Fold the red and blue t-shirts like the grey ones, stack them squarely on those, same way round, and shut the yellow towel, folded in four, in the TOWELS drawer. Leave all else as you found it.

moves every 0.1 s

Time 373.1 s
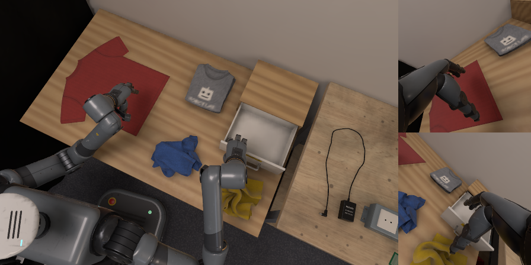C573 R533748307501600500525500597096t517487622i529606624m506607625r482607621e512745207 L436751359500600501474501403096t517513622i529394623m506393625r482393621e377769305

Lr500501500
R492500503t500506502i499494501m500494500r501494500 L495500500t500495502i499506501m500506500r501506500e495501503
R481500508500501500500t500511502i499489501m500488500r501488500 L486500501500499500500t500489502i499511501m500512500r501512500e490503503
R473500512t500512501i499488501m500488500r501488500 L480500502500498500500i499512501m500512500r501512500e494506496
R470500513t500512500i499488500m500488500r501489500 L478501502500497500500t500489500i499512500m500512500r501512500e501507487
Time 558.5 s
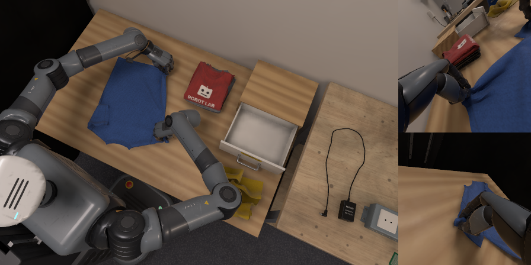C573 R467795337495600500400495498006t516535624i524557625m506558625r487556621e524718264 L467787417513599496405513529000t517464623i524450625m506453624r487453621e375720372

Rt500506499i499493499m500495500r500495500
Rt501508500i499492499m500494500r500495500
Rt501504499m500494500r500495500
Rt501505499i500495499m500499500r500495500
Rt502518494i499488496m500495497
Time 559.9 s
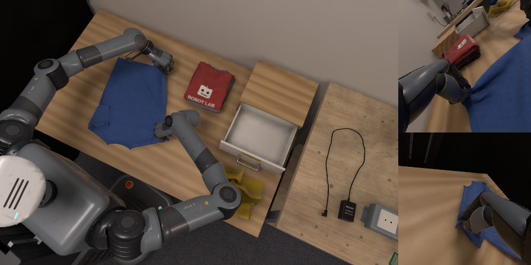C573 R467795337495600501400495498000t513538624i524551625m506554625r487547621e524718264 L467787417513599496405513529000t517464623i524450625m506453624r487453621e375720372

hold
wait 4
R498496500499502500500 L501500501
R494490501499503499500 L501500502
R492485503500503498500 L501499503500499499500
R491483503500504498500
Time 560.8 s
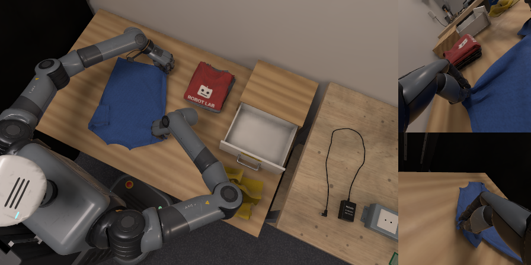C573 R465790338497600500400497503000t513538624i524551625m506554625r487547621e525716264 L467787418513599496405514529000t517464623i524450625m506453624r487453621e375720372

R489483502500504498500 L499499502500499499500
R487483502500504498500 L500499502
R485483504500505497500 L499499503500499498500
R482483505500506496500 L499499503499499497500
R478482506499507495500 L497499503499499497500
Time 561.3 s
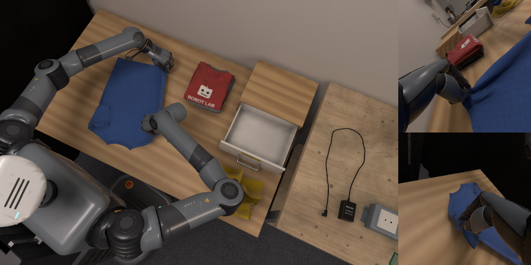C573 R457781340503600500401503513000t513538624i524550625m506554625r487547621e525712266 L467786419517598495405518527000t517464623i524450625m506453624r487453621e375720372

R474483506499508494500e495488519 L495498503499499497500
R471485507499508494500 L493499504499499496500
R470488508499508493500 L493499504499500495500
R470495508498508492500 L493500504498500495500
R470502508498509492500 L491501504498499494500
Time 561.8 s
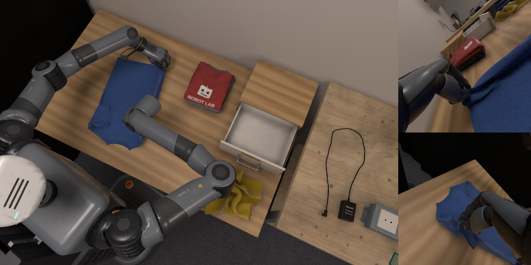C573 R441775344516599495405517527000t512538624i524550625m506554625r487547621e520707279 L464785421525597493407526525000t517464623i524450625m506453624r487453621e372722372

R470508508498509492500 L491503503498500493500
R471513507497508492500 L490503504498500493500
R474515507498507492500 L491504503498500493500
R477514506498507493500 L491505503498500493500
R480514505498506494500 L492506502498500494500
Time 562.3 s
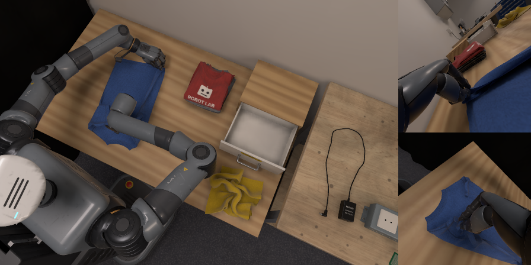C573 R427782347529595486414532540000t512538624i524550625m506554625r487547621e507711293 L459788423538592490411539524000t517464623i524450625m506453624r487453621e370726370

R483514505498505495500 L492505502498500494500
R485513504498505495500 L493506502498500494500
R487513503498504496500 L494506502499500495500
R488513503498503496500 L494506502499500496500
R490511502499503497500 L494505501499500496500
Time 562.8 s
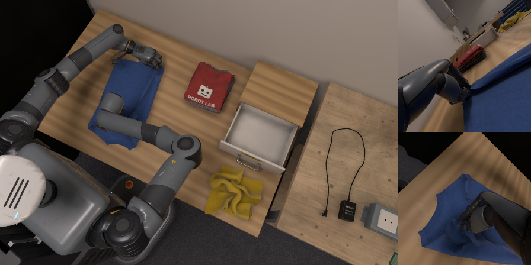C573 R420789349536591480420541544000t512538624i524550625m506554625r487547621e496714301 L455791424547588487415548523000t517464623i524450625m506453624r487453621e372728369

R494506501500502498500 L497503500499500497500
hold
R500500500
hold
hold
hold
